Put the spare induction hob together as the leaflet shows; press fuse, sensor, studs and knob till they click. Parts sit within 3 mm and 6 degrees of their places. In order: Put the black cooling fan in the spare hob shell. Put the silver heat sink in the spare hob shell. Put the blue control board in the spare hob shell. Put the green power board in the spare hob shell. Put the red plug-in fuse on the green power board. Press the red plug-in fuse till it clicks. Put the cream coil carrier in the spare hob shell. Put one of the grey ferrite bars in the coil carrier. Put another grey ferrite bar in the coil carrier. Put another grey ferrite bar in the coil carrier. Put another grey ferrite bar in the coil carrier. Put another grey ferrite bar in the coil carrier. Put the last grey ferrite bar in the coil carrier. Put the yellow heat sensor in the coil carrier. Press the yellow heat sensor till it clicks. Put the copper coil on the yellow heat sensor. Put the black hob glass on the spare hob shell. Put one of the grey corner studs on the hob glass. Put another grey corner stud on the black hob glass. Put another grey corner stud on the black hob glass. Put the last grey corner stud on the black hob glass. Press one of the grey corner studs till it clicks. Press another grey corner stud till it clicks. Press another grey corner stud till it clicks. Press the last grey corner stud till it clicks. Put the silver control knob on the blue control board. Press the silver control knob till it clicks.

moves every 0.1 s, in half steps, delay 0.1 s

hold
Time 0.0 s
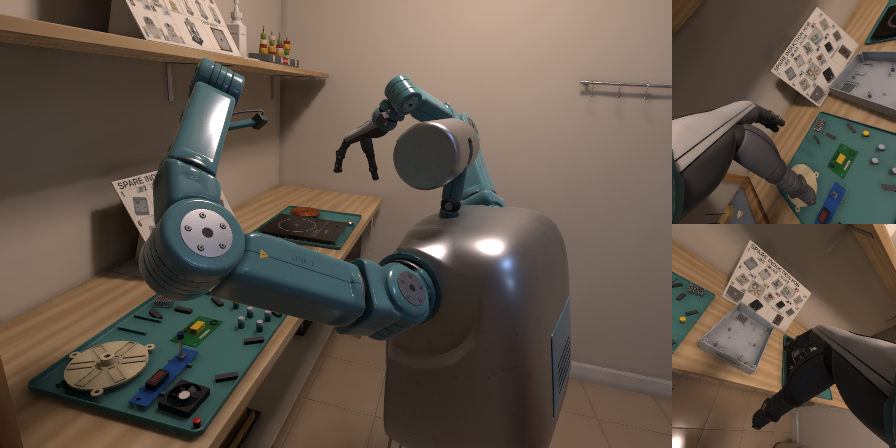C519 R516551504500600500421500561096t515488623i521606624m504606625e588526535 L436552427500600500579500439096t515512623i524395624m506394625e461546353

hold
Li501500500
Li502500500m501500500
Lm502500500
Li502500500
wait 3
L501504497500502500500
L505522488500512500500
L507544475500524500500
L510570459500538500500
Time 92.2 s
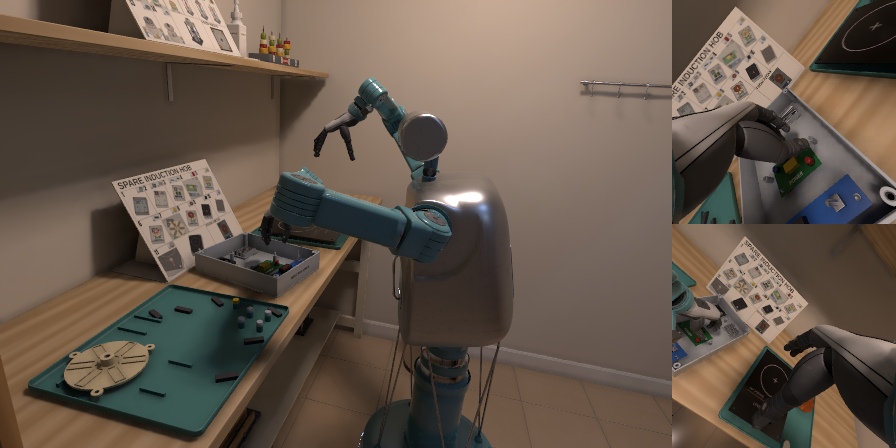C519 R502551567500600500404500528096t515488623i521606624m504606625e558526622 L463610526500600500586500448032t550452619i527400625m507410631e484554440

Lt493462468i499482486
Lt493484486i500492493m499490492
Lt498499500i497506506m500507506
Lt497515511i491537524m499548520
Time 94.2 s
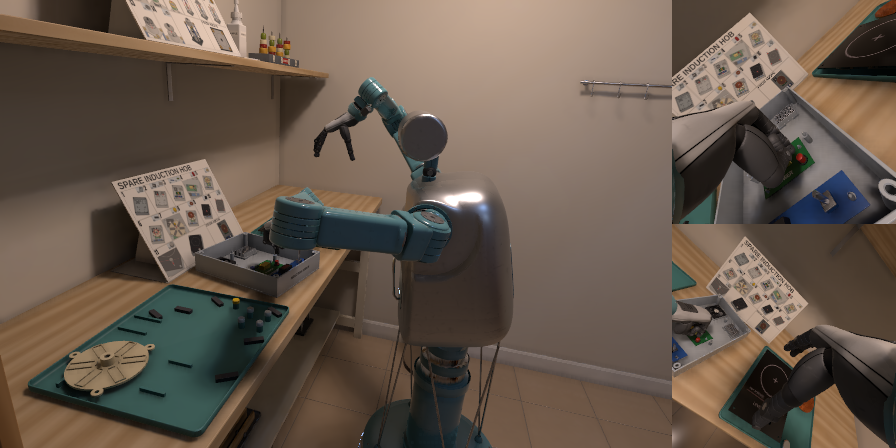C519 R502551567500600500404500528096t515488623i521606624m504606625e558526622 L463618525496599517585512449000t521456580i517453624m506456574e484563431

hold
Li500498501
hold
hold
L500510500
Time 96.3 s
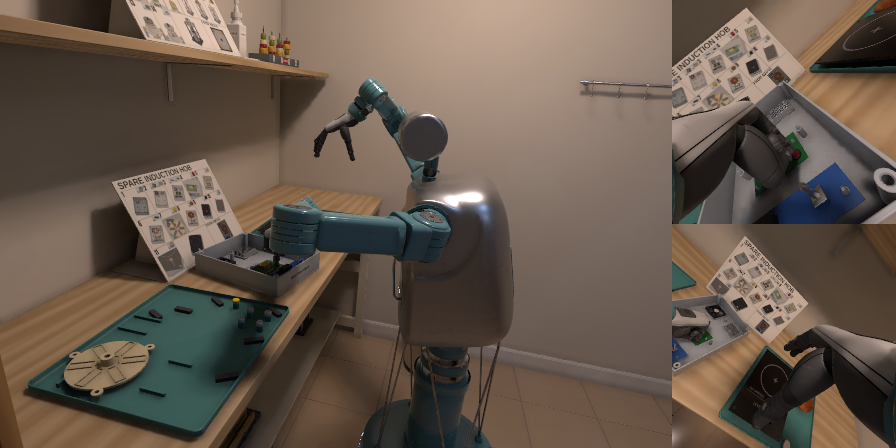C519 R502551567500600500404500528096t515488623i521606624m504606625e558526622 L463623525496598517585512449000t521456580i517452625m506456574e483565431

L500468500i500499500
L500480500i500502499
L498492501i501503499
Li500503499
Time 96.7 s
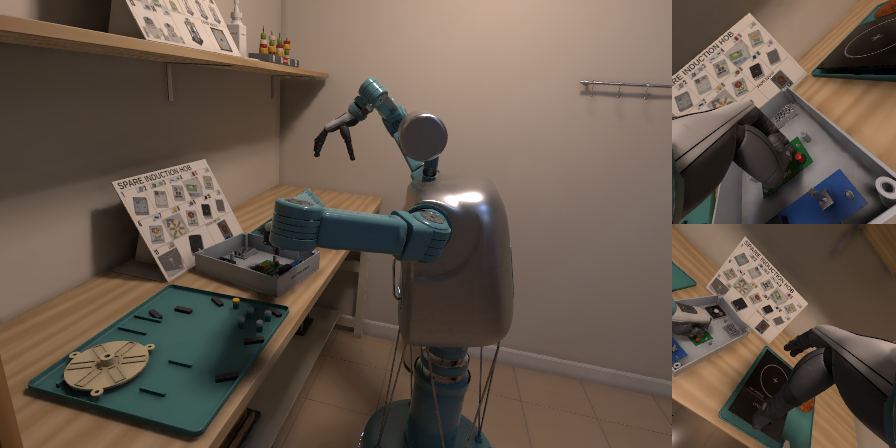C519 R502551567500600500404500528096t515488623i521606624m504606625e558526622 L463618525496599517585512449000t521456580i517451625m506456574e484563431

L500500500
hold
hold
hold
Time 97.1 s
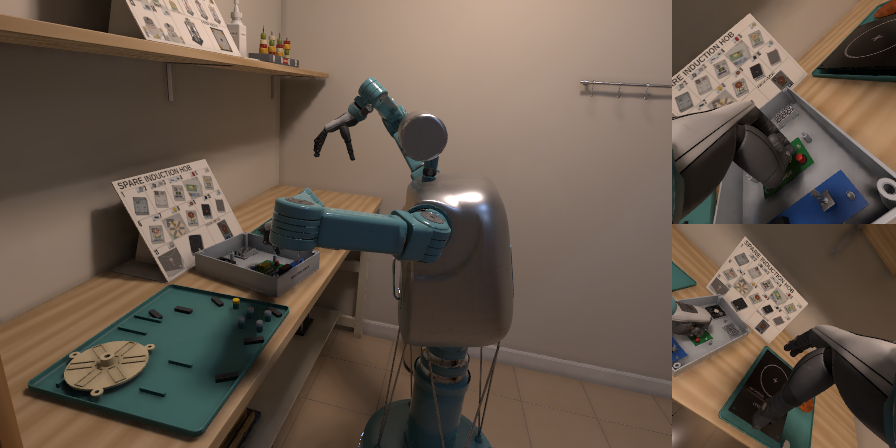C519 R502551567500600500404500528096t515488623i521606624m504606625e558526622 L463618525496599517585512449000t521456580i517453624m506456574e484563431

L500480500
L500460500e507472496
L500452500
L500458500
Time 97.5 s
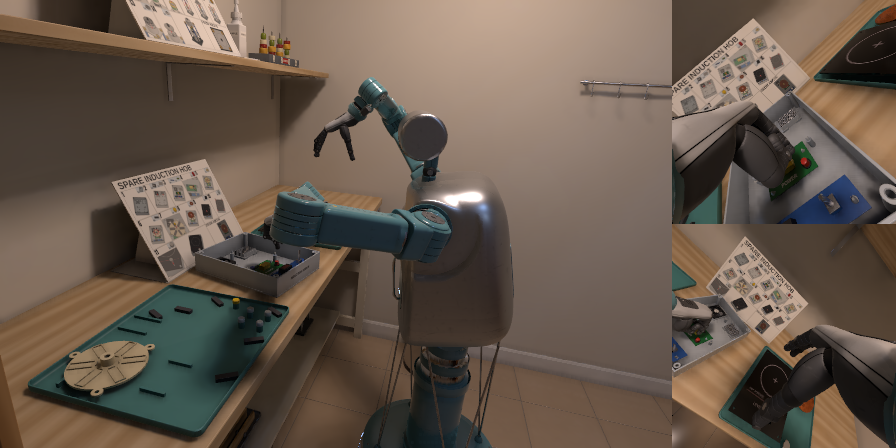C519 R502551567500600500404500528096t515488623i521606624m504606625e558526622 L463611525496598517585512449000t521456580i517453624m506456574e485559431

L500476500
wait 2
L500500500
Li500499500
Lt499499508i499491503m500500504
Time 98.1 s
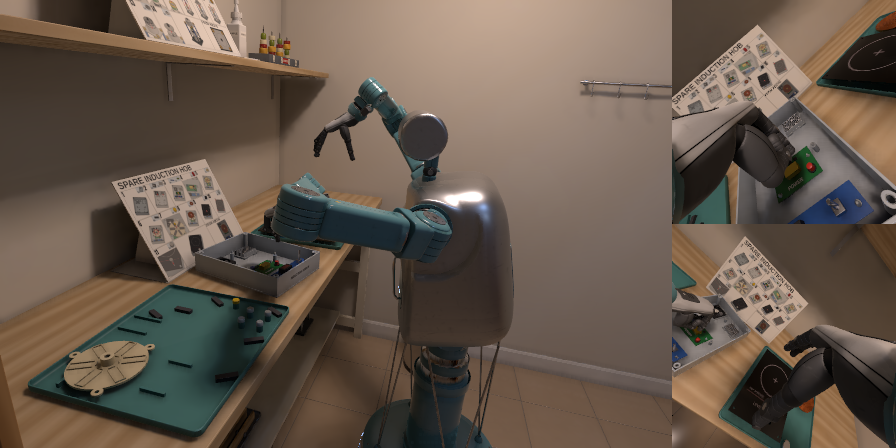C519 R502551567500600500404500528096t515488623i521606624m504606625e558526622 L463608525496599517585512449000t521456580i517453624m506456574e486557430

Lt498508529i500472505m499496522
Lt495532543i501455503m499475543
Lt495551535i504455498m500451544
Lt496547517i505469497m501442529
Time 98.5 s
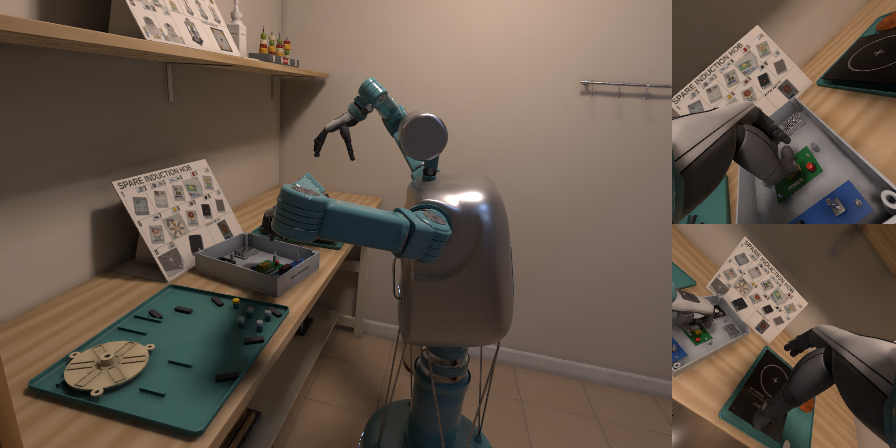C519 R502551567500600500404500528096t515488623i521606624m504606625e558526622 L463608525496599517585512449022t518471616i517421629m505446607e486557430

Lt498531501i503480495m501465510
Li504489497m501479501
hold
Lt500498501i502498500m500499500
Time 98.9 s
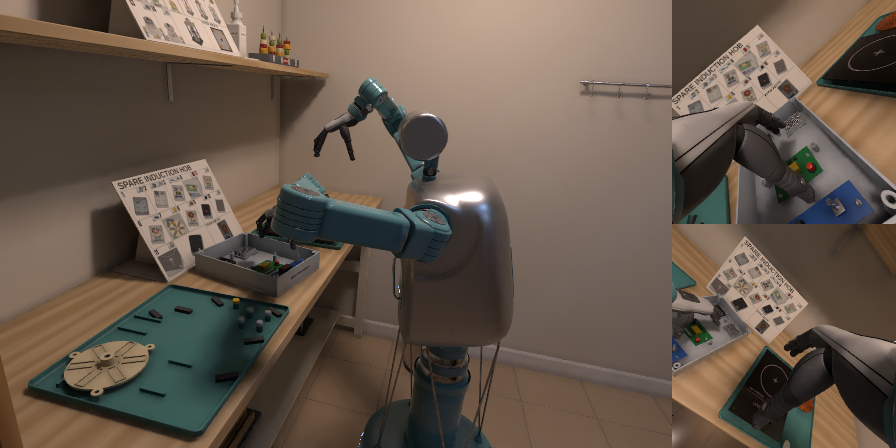C519 R502551567500600500404500528096t515488623i521606624m504606625e558526622 L463608525496599517585512449096t515511623i523396625m506396625e486557430

L493502485500498500500t500491501i501506501m500509500
L481502464498494501500t500489501i500511501m500512500
L466504437497488499500t500488500i500513500m500512499
L454506412497482499500i500510500m500512500e531510438
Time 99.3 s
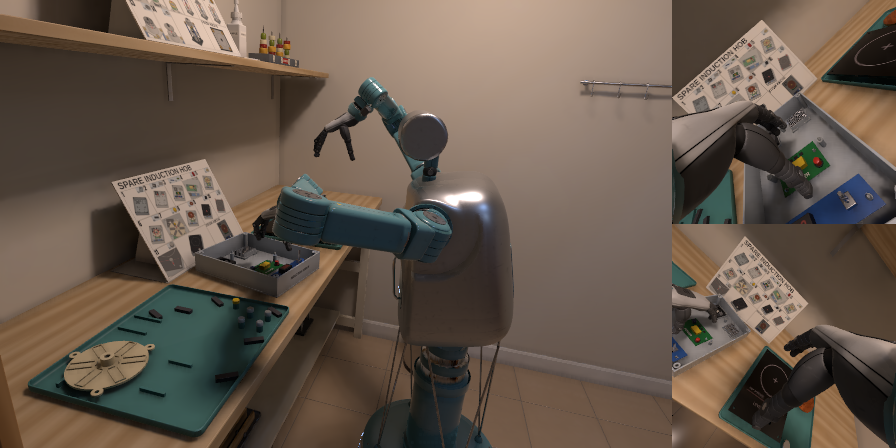C519 R502551567500600500404500528096t515488623i521606624m504606625e558526622 L459608517495599516588511453080t515501625i523406626m506407625e488559425

L447508397496480499500i500511500m500512500e538514432
L443506392496480499500t500497498i500512500m500512500e541514435
L443506390495478497500t500492500i500511500m500512500
L443508390495478497500t500488500i500511500m500510500
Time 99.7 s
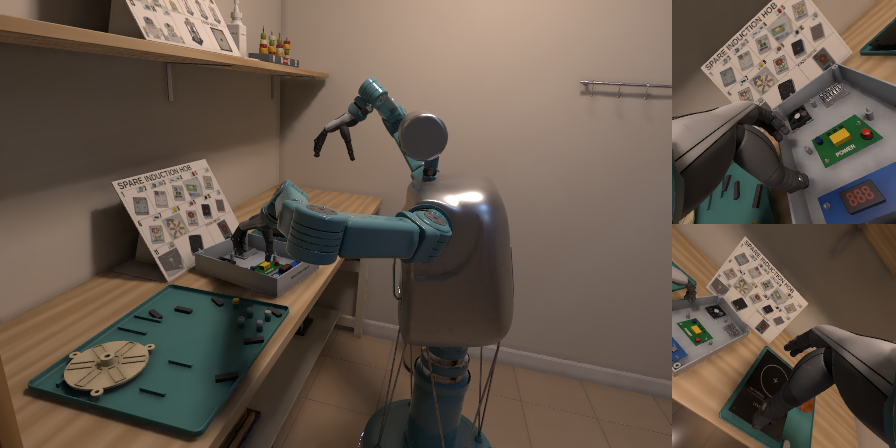C519 R502551567500600500404500528096t515488623i521606624m504606625e558526622 L447610494495599512594509467059t515494624i523420626m506421625e496562410

L443508390495478497500t500488500i500505500m500505500
L443508392495480497500t500489500i500505500m500503500
L442506392495480497500t500499500m500502500e527510473
L442506392495478497500t501494499i500507499m500506499e526506475
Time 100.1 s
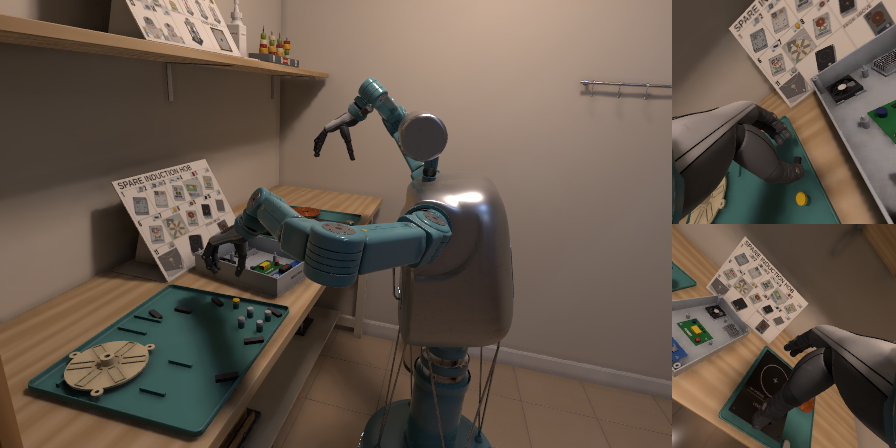C519 R502551567500600500404500528096t515488623i521606624m504606625e558526622 L436611474495600509598506480041t515482624i523426626m506427625e502566403

L443508390496478499500t500497500i500501500m500501500e518508484
L441508391496478499500t500494499i500503499m500502499e513508488
L441508391495480497500t500499500i500498500m500497500
L443506392495480497500
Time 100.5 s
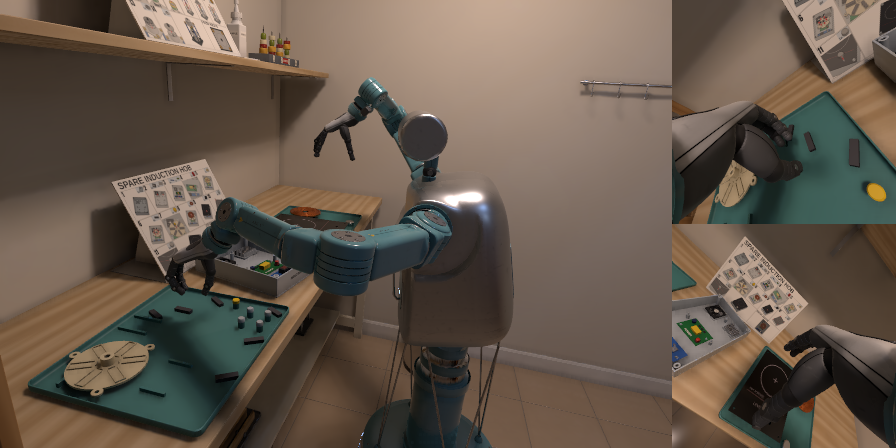C519 R502551567500600500404500528096t515488623i521606624m504606625e558526622 L424613450496600505600504496033t515478624i523430625m506430625e507567399

L443506392495478497500m500498501
L442508392497478497500
L442512394497480497500e477494520
L444514394496480499500
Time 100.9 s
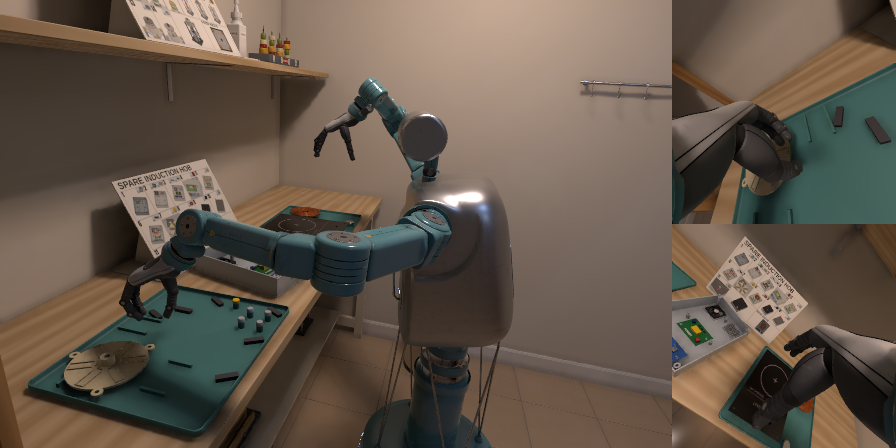C519 R502551567500600500404500528096t515488623i521606624m504606625e558526622 L411615426499600503599501511036t515478624i523428625m506428625e505568400

L451510410496482499500
L465512433497486499500
L477510459498492501500
L487510477498496501500
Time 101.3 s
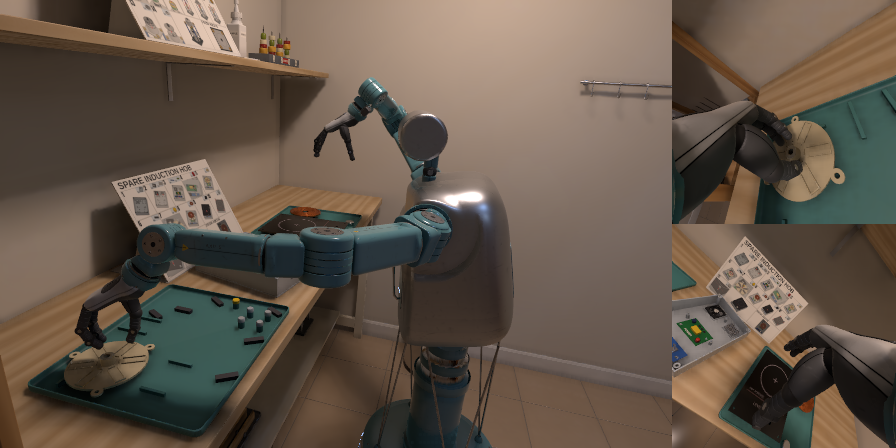C519 R502551567500600500404500528096t515488623i521606624m504606625e558526622 L402618408500600501597500523036t515478624i523428625m506428625e498569407

L493506490
L497506497
hold
L500500500500498500500
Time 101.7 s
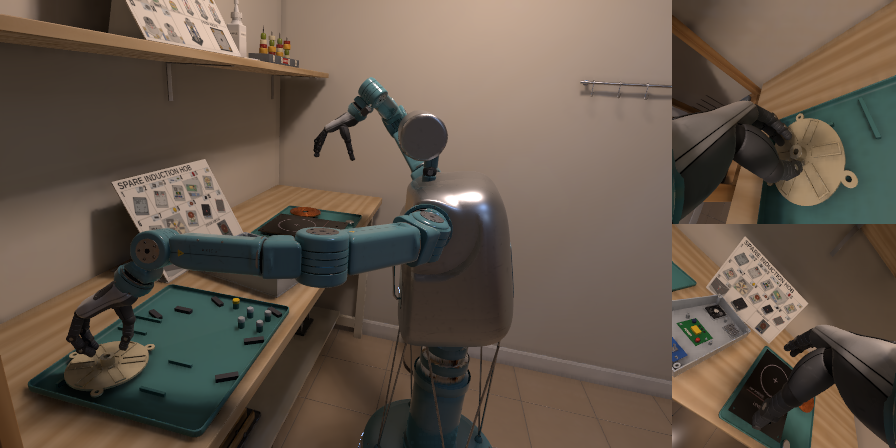C519 R502551567500600500404500528096t515488623i521606624m504606625e558526622 L401619406500600500597500523036t515478624i523428625m506428625e497569408

hold
hold
L498502501
L496504501
L494508502
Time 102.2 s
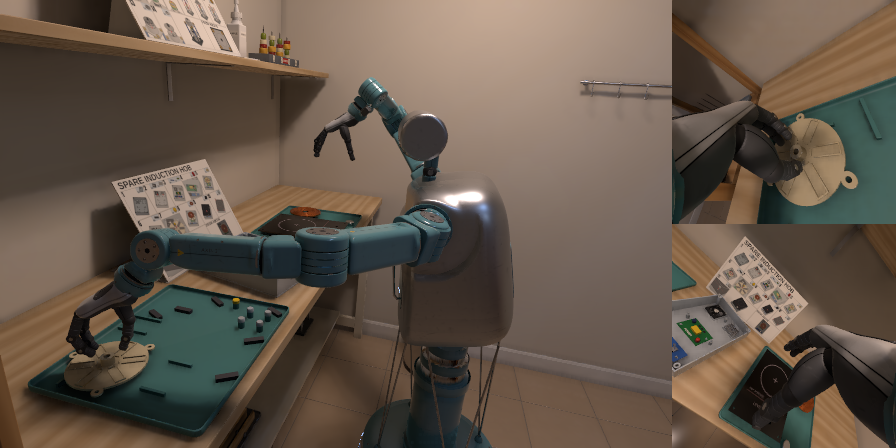C519 R502551567500600500404500528096t515488623i521606624m504606625e558526622 L401619406500600500597500524036t515478624i523428625m506428625e497569408

L494510502
L498512501
L500516500
L502520499
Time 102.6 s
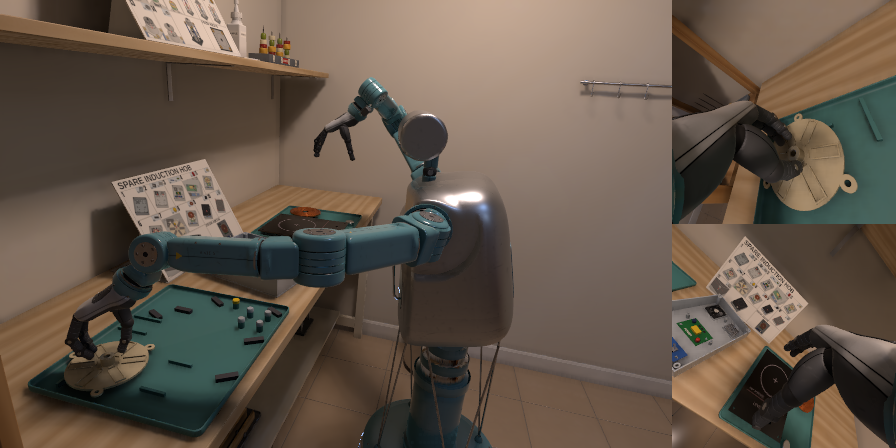C519 R502551567500600500404500528096t515488623i521606624m504606625e558526622 L400621407500600500597500524036t515478624i523428625m506428625e496570409

L500516500
L500510500
L500504500
hold
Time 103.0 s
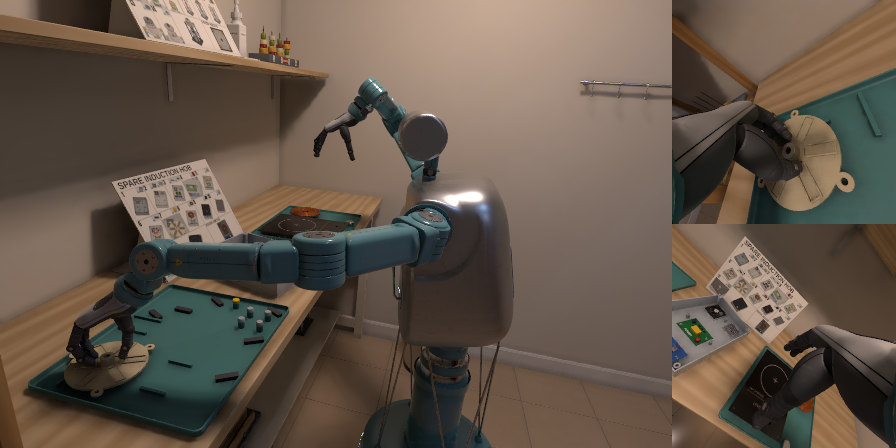C519 R502551567500600500404500528096t515488623i521606624m504606625e558526622 L400624407500600500597500524036t515478624i523428625m506428625e496571409

hold
Lt500496500i500504500m500505500
hold
Lt500496500i500504500m500505500
Lt500497500i500504500m500500499
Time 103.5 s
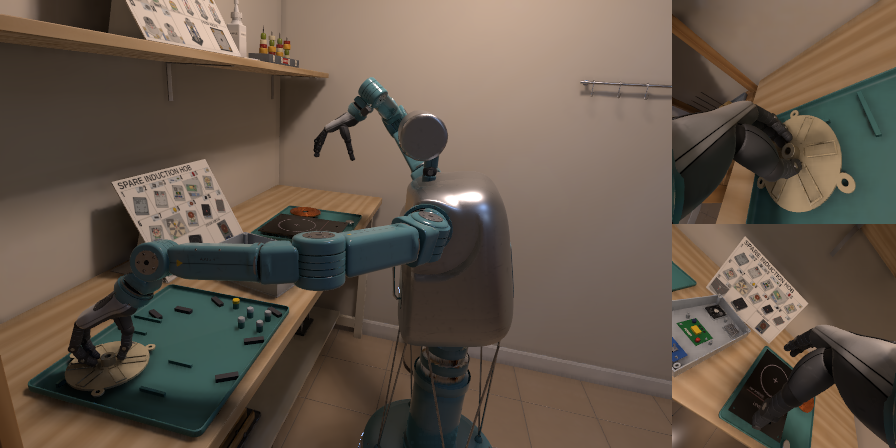C519 R502551567500600500404500528096t515488623i521606624m504606625e558526622 L400624407500600500597500524028t515475624i523432625m506432626e496571409

Lt500497500i500504500
Li500504500m500498500
Lt500497500i500504500
Lt500497500i500499500
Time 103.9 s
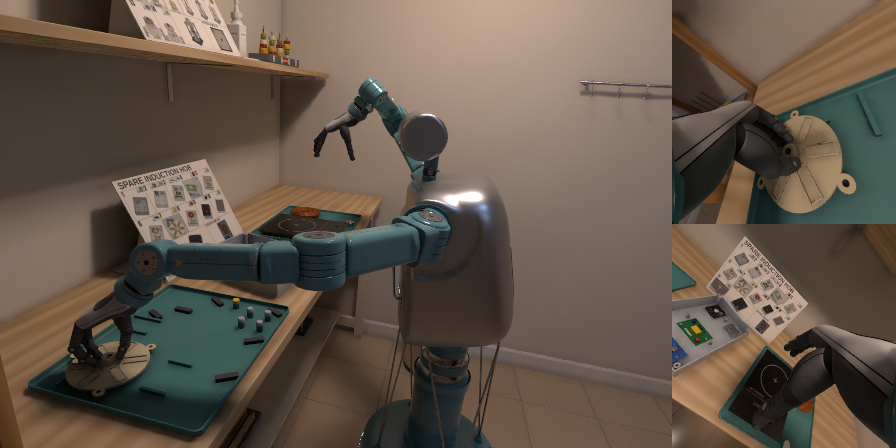C519 R502551567500600500404500528096t515488623i521606624m504606625e558526622 L400624407500600500597500524025t516473624i523435625m506431625e496571409

Lt500495499i500502499m500503499
Lt500494499i500503499
Lt500493498i500505499m500504499
Lt500494498m500503499
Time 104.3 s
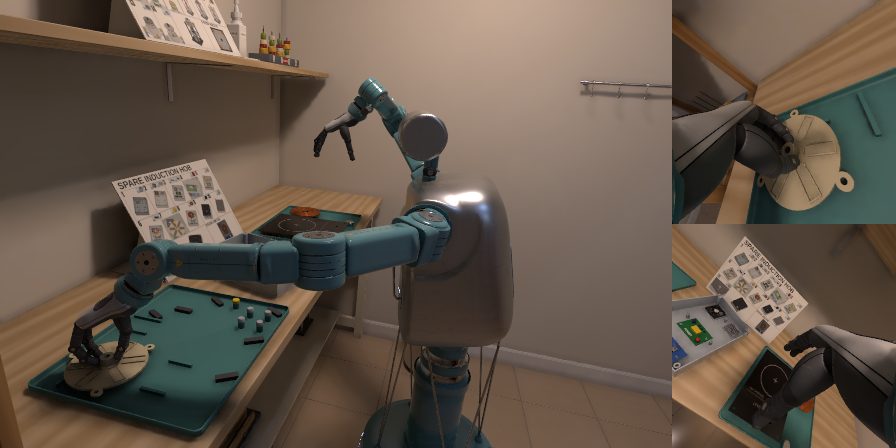C519 R502551567500600500404500528096t515488623i521606624m504606625e558526622 L400624407500600500597500524020t515469624i524436625m506433624e496571409

Lt501493498i499505499m500503499
Lt501495499m500502500
Lt501494499
L501488502t501491498i499506499m500503500
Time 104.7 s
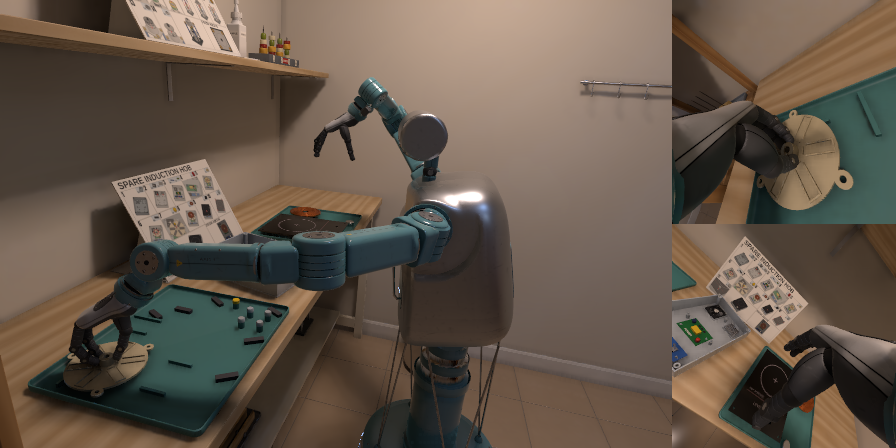C519 R502551567500600500404500528096t515488623i521606624m504606625e558526622 L400624407500600500597500524017t515468623i524438625m506435624e496571409

L500466506t502490497i499506498m500504499
L505444530500502500500t502489497i499508498m500505498
L511432563500504500500e506464498
L516438591500504500500t501488496i499509497m500506498
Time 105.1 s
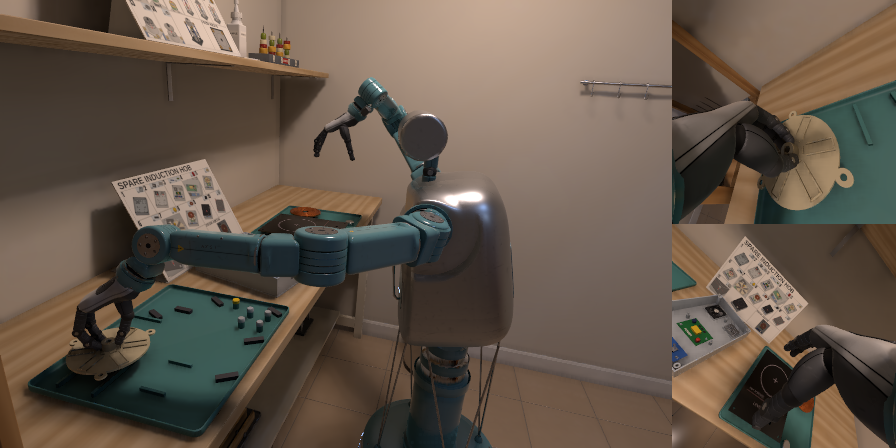C519 R502551567500600500404500528096t515488623i521606624m504606625e558526622 L401616411500600500597500523016t516467623i524438625m506436624e497569409

L518456614500506500500t501486495i498509497m500506498
L520476624499506498500t502484495i498510497m500507498
L519488628500506500500
L523496629500508500500t502484495e480480529
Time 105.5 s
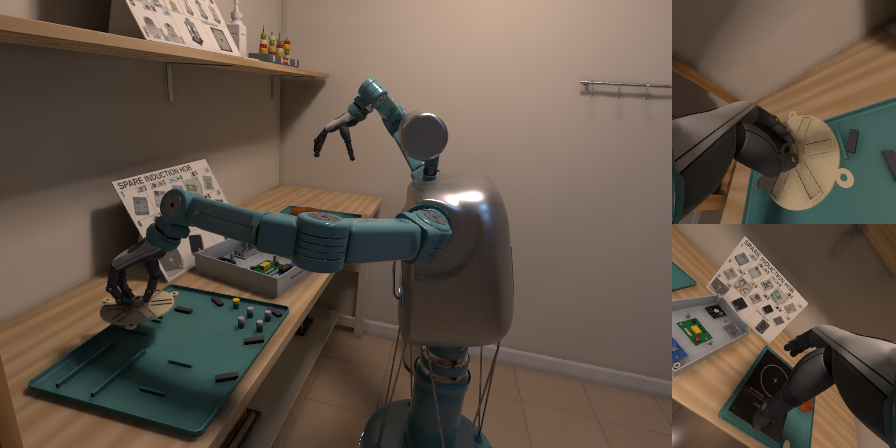C519 R502551567500600500404500528096t515488623i521606624m504606625e558526622 L405608436500600500598500519015t516467623i524438625m506436624e496563410

L527500628502508499500
L532500624502506499500
L538500622502506499500
L544500622499508498500e479482542
